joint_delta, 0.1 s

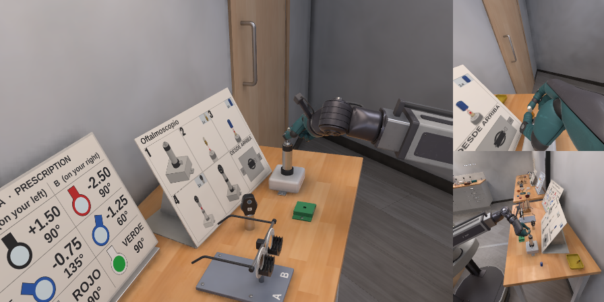R joints -29 103 33 -52 -75 127, 667 158 162, 75 13 -64, 17 -98 0, 0, tips 17 37 104, 19 56 103, 7 32 73, -8 29 67, -17 31 59. Torso joints 510. Base. Camera 125 1097 646, 57 -70 -44, -79 -61 -5

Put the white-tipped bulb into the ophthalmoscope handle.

R501494501498505506500t501502498i501496498m500500501r500500499l501500501 B500500500
